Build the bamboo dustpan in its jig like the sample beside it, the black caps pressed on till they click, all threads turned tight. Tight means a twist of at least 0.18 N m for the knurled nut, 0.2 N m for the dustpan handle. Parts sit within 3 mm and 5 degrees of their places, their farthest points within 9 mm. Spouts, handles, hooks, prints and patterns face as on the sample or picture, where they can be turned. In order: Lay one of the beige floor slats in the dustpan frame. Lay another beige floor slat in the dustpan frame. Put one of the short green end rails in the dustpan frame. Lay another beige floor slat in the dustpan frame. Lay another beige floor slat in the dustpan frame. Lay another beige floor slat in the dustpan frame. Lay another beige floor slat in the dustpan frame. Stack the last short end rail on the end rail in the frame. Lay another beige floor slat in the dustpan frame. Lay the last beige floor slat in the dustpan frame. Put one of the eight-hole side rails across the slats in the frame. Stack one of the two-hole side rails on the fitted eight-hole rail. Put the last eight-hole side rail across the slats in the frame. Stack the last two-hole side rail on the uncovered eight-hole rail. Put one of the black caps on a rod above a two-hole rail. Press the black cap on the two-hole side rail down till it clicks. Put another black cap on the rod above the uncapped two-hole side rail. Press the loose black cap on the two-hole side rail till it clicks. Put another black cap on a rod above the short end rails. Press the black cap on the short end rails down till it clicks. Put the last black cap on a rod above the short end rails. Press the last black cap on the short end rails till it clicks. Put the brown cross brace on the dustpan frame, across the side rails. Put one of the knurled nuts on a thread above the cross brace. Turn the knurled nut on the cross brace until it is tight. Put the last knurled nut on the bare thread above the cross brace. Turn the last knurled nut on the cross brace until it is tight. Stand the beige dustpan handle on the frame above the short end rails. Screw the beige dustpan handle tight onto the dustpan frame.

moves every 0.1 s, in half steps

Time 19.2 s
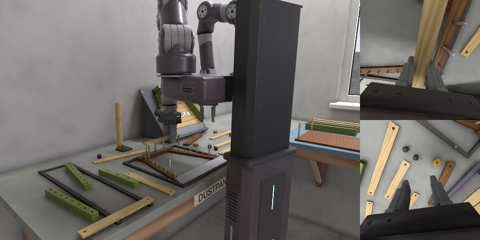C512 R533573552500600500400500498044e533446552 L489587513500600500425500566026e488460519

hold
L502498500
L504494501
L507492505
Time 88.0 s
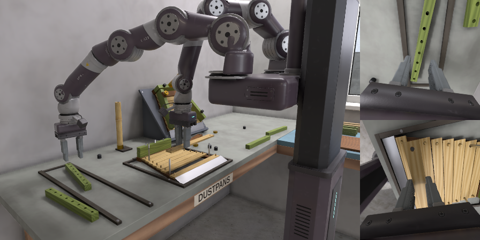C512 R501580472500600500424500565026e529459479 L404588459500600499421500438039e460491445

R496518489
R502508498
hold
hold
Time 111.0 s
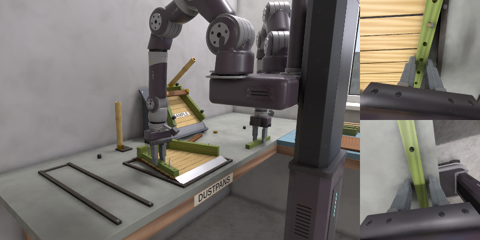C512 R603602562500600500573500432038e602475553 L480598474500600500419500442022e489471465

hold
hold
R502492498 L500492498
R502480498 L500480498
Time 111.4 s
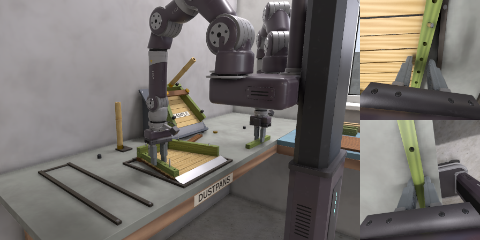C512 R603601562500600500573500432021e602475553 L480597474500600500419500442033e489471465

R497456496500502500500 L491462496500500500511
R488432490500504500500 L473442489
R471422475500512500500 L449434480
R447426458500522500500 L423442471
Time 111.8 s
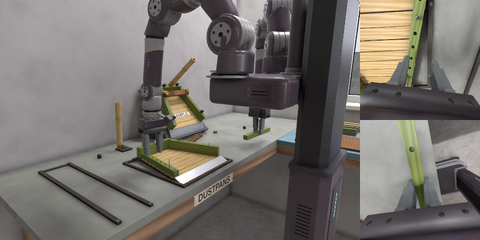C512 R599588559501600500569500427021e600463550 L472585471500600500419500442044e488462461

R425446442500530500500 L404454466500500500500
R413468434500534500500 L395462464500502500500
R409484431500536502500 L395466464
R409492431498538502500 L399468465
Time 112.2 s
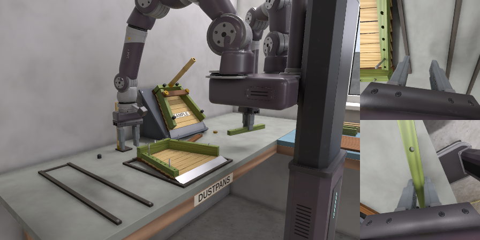C512 R581581546501600501549501413021e585455537 L451578464501600500418501443044e480458452

R411496430498538502500 L408472467
R411496430498538502500 L421476473
R411494430500538502500 L441482479500502502500
R411496430498538502500 L461486487
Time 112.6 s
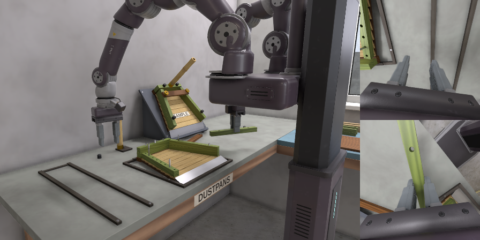C512 R561580532501600501523501403021e571455524 L436574459500600501418501443044e474458446

R411496430498538502500 L480492492
R413498432498538502500
R411496432500538502500e431500451 Le498502500
R413498430500538502500e439504449 Le498500502
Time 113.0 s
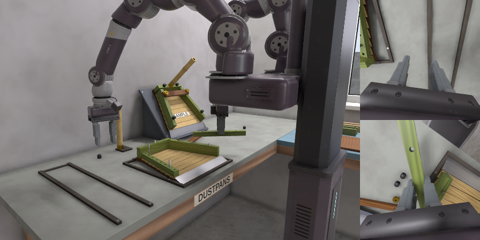C512 R542579518501600501496501400021e558454513 L434573459500600500418500443044e473459445

R410496428498538500500
R409494431498538502500
R407494431498538502500
R407496431498538502500
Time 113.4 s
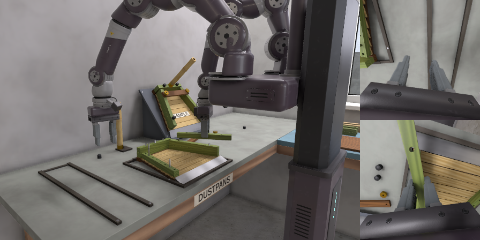C512 R523579504501600501469501405021e548456502 L434573458500600500418500443044e473458445

R407494431498540502500
R407494431498538502500
R405494431498538502500
R407494431498538500500
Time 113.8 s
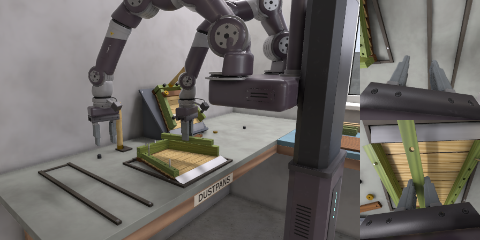C512 R504578490501600501445501417021e540460493 L434573458500600501418500443044e473458445

R407494433498538502500
R409494434500538502500
R416494439500534502500
R430494447498528502500
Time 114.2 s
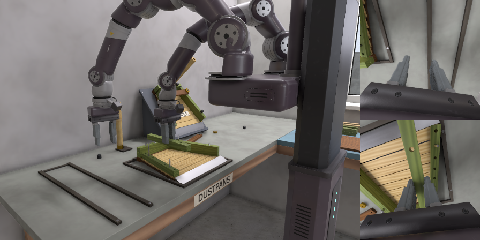C512 R486577476501600501426501433021e533467485 L434573458500600501418500443044e473458445

R447496462499522504500
R467496476501516504500
R483498487501508504500
R495498493
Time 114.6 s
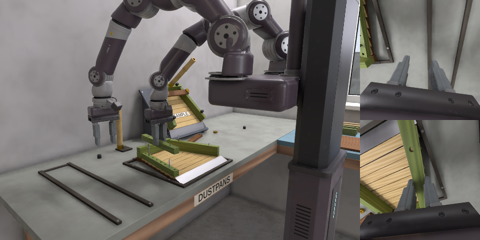C512 R480577472499600501420500441021e530471482 L434573458500600501418500443044e473458445

R500498498
hold
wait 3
R505498503 L505496503
hold
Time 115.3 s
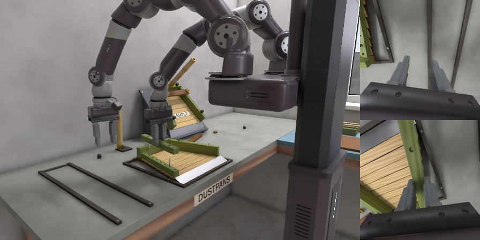C512 R480577472499600501420500440021e530471482 L434573459500600501418500443044e473458445

hold
hold
hold
R502504500
R502510500
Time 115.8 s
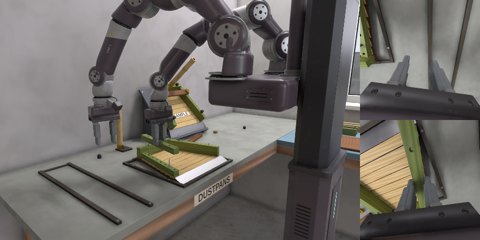C512 R480577472499600501420500440021e530472482 L435573459500600501418500443044e474458445

R502514500
R502516500
R504524499
R502532500
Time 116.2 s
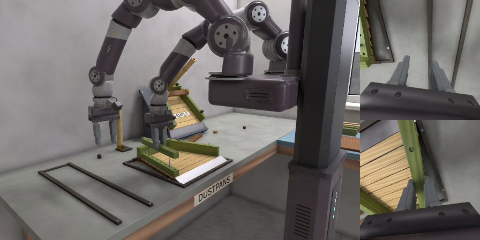C512 R480581472499600501420500440021e529475482 L435573459500600501418500443044e474458446

R504540501
R502542502
R504536501
R502522500
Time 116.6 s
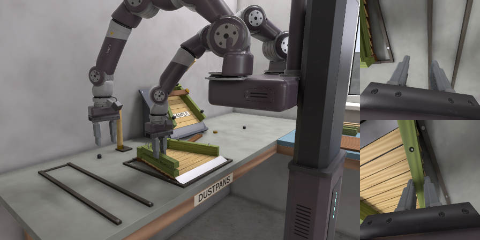C512 R480590472500600501420500440021e528482482 L435573459500600501418500443044e474458446

R502508500
hold
hold
R502498500500500500513
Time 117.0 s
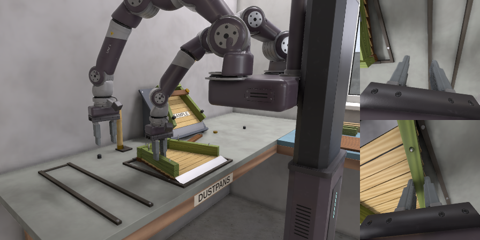C512 R480591472499600501420500440021e527483482 L435573459500600501418500443044e474458446

hold
hold
hold
R504496501
R502486502
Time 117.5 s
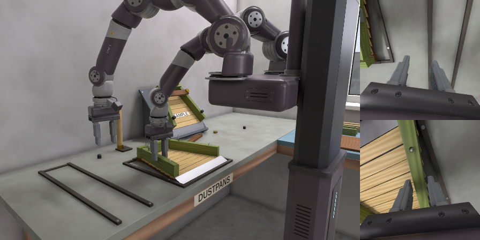C512 R480591472499600501420500440034e527483482 L435573459500600501418500443044e474458446

R505472503500502500497
R515456515500506500500
R529446531500510498500
R548454556500518498500
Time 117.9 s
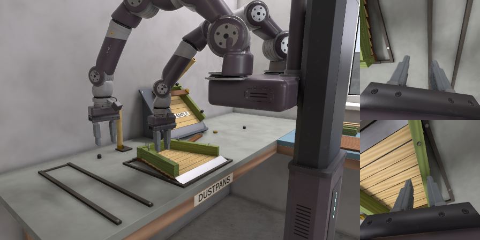C512 R483582476499600500417500445031e529475484 L435573459500600501418500443044e474458445

R564472575500526498500
R572488584500528498500
R572496586500528498500
R573498588500530498500
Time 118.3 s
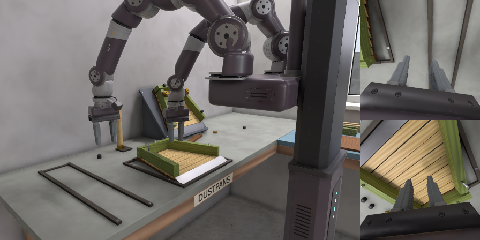C512 R497580494500600499407499462031e535465493 L435573459500600501418500443044e473458445

R574498587502530500500
R574500587502530500500
R574500585502530500500
R572500586502530498500
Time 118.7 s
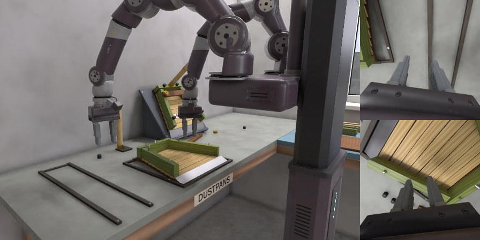C512 R511580512499600500402499483031e541460505 L435573459500600501418500443044e473458445

R573500588502530498500
R573500588502528498500
R572500586502528500500
R572506584502528500500
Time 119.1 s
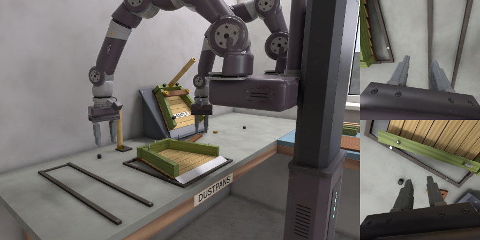C512 R525580530500600500400500503031e547458517 L435573459500600501418500443044e473458445

R567512580502528500500
R556524564500522498500
R540532547500516498500
R524530526502510500500
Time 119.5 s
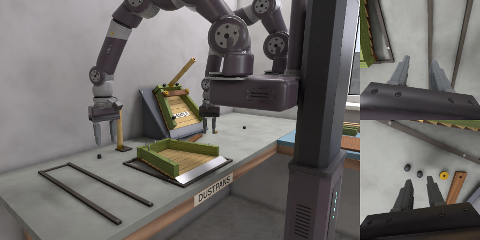C512 R535585542500600499402500517031e553461528 L435573459500600501418500443044e473458445

R513522512
R507512503
hold
hold
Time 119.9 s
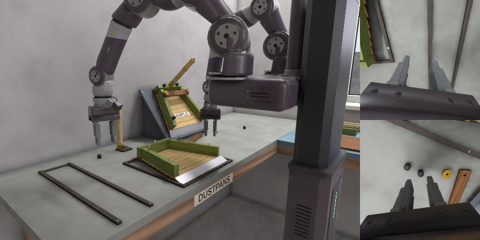C512 R536588543500600500402500518031e553464530 L435573459500600501418500443044e473458445

R500508500500500500497
R500518500
R500536500502500502500
R500550500
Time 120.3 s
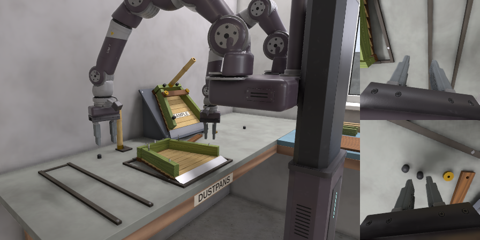C512 R535593543500600501402500518028e551468531 L435573459500600501418500443044e473458445

R500554500
R500546500
R502532500
R504520497
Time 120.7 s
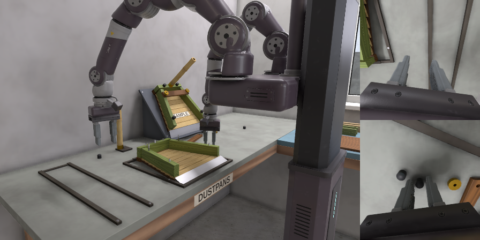C512 R535602543500600501402499518028e549477532 L435573459500600500418500443044e473458445

R502508500
hold
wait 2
R502498500500500500472
hold
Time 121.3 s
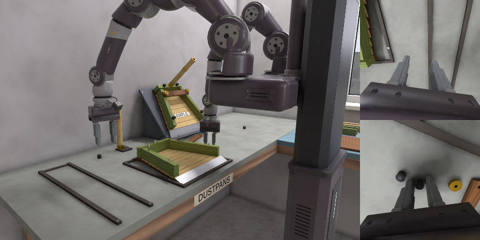C512 R535603543500600501402499518028e549478532 L435573459500600500418500443044e473458445

hold
hold
R502492500
R502480500
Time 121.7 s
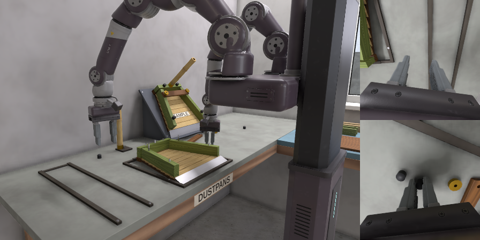C512 R535602543499600501402499518016e549478532 L435573459500600500418500443044e473458445

R500458488e513466481
R498438468e515446464 Le500500500
R495430442498500498500
R491434416
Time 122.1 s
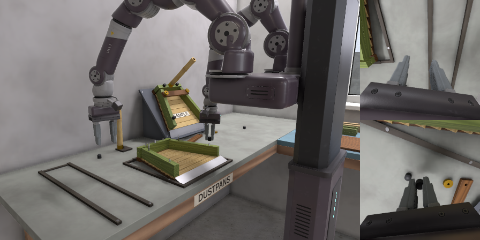C512 R534590535500600501402499518016e551467526 L435573459500600500418500443044e473458445

R488444400
R487452394
R488460400
R491466414
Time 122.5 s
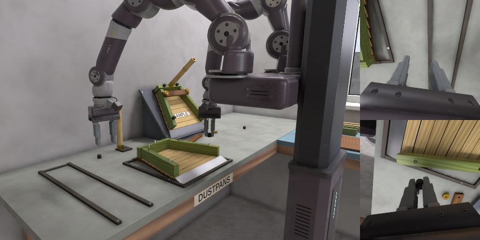C512 R531580514500600501402500518016e550457510 L435573459500600500418500443044e473458445

R493474436
R496484458
R499492476
R502496489500500500500
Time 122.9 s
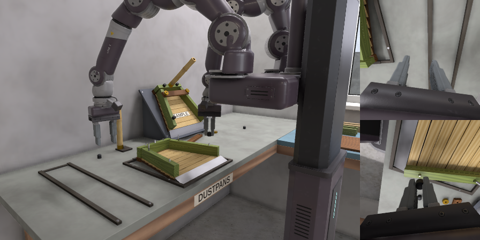C512 R530577506500600500402500518016e550454503 L435573459500600500418500443044e473458445

hold
hold
hold
R502508502
R502516502
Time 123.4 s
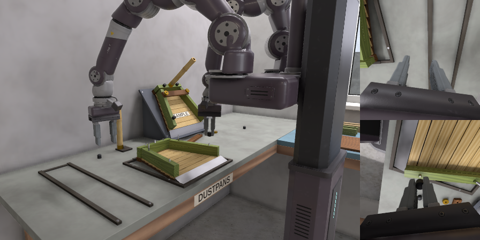C512 R530578506500600500402500518016e550454503 L435573459500600501418500443044e473458445

R502526502
R502532502
R502528502
R502520500
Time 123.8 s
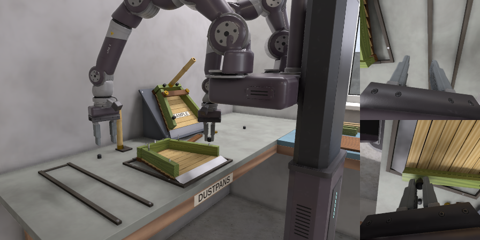C512 R530584506500600500402500518016e547459504 L435573459500600501418500443044e473458445

R502512500
R502510500
hold
hold
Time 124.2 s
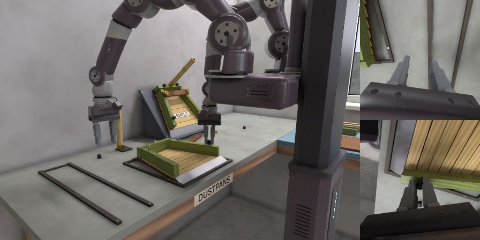C512 R530587506500600500402500518016e546462504 L435573459500600501418500443044e473458445

hold
R502506500
R502514500
R502520500
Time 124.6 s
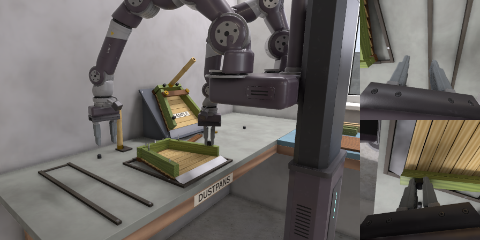C512 R530588506500600500402500518016e546463504 L435573459500600501418500443044e473458445

R502520500
R502524500
R502524500
hold
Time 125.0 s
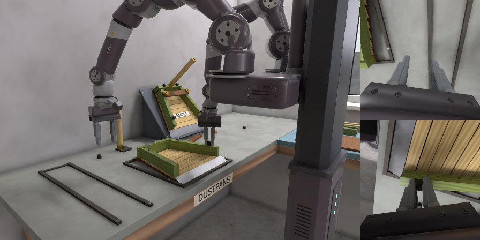C512 R530589506500600500402499518016e545464504 L435573459500600501418500443044e473459446

hold
R502512502
R502502502
R502496502
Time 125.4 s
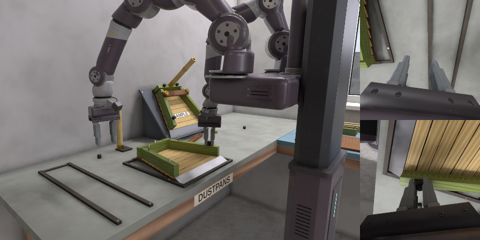C512 R530589506500600500402500518016e545464504 L435573459500600501418500443044e473459445

R502490500
R502490500
hold
hold
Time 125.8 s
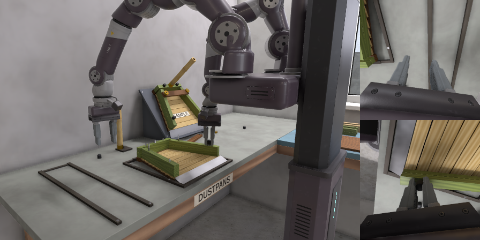C512 R530588506500600500402500518016e546462504 L435573459500600501418500443044e473458445

hold
R502498500500500500510
hold
hold
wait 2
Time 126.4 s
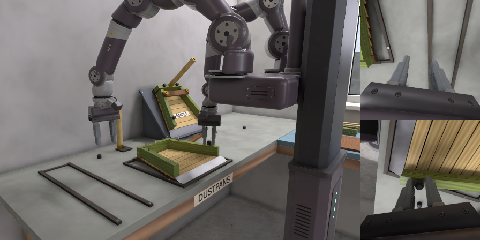C512 R530587506500600500402500518026e546462504 L435573459500600501418500443044e473458445

R502486502
R502472502
R502470500
R504478499
